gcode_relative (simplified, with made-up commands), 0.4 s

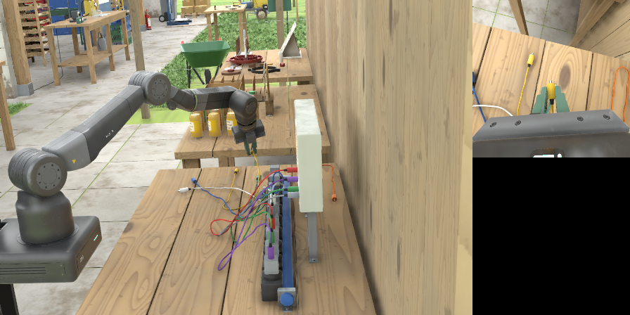R 595 644 117, 4 44 -90, 95 26 17, 14. Base. Camera 742 -1509 794, -9 95 -31, 100 7 -7

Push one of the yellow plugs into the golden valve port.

G91 G1 X26.8 Y-104.5 Z22.1 A-21.9 B-13.2 C14.1 S0.0
